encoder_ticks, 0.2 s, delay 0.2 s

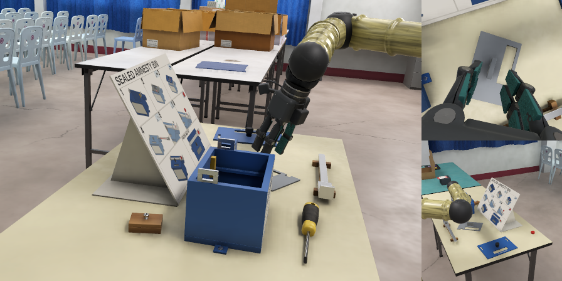R joints 91 43 83 126 -111 -93 118, 639 -123 89, 29 -19 -94, -57 -82 -1, 45. Torso joints 562. Camera 601 936 425, 16 -94 -30, -98 -19 7
3089,2534,2990,3476,787,985,3392,45,562

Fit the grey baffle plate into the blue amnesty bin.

3072,2536,2962,3457,755,1015,3384,45,562
